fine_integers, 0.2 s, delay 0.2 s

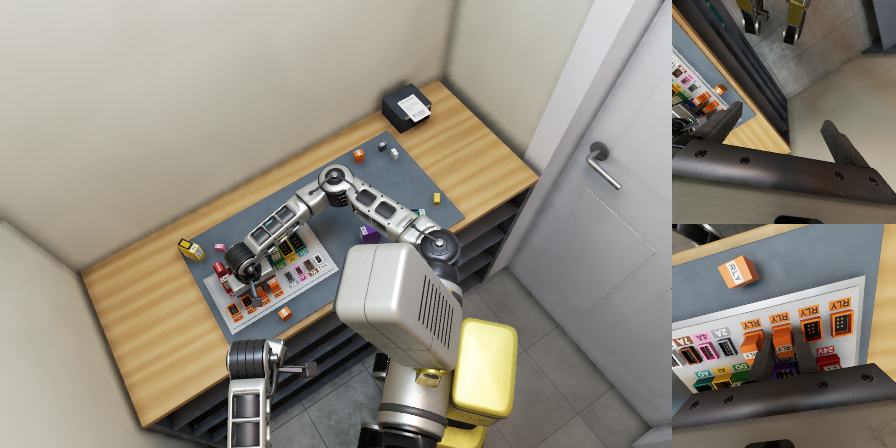R 492 -139 56, 1 0 -100, 70 72 0, 28. L 318 126 328, 0 0 -100, 0 100 0, 110. Base. Camera 97 259 1301, 17 -45 -88, -97 -24 -6
49224,-13944,5648,11750,29050,23,2763,31756,12602,32809,2,-31407,12,11000,0,0,0

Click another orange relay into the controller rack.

47265,-12919,9686,11234,29245,48,4163,31761,12602,32804,3,-31406,11,11000,-16,4,0
